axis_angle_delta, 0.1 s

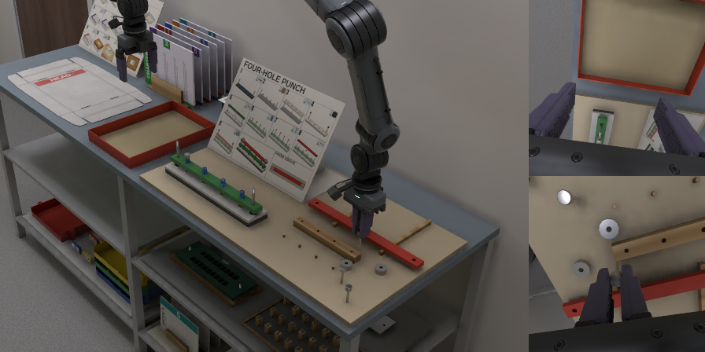R 119 -538 111, 0 0 -100, 9 100 0, 14. L 40 291 266, 0 0 -100, 100 0 0, 94. Base. Camera -1023 -1422 1145, 58 62 -53, 74 -67 2

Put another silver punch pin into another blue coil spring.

right position: -0.9 4.6 2.1; rotation: 0.90 -0.28 -0.34 0.1; gripper: 0.0
left position: 0.0 0.0 0.0
base: 0.0 0.0 0.0
